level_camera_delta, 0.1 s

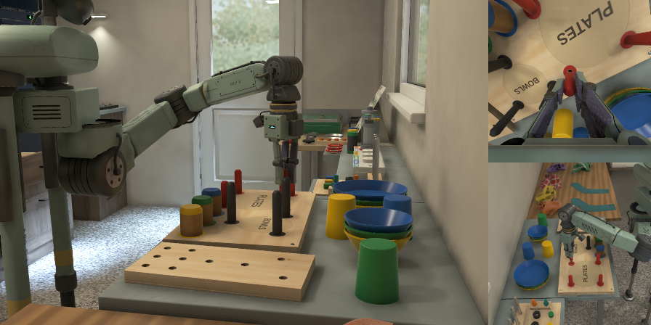R 90 247 1187, 0 100 0, 67 0 74, 18. Base. Camera 351, 0 18 98, 100 1 0

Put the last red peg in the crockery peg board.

R501513500500500500491
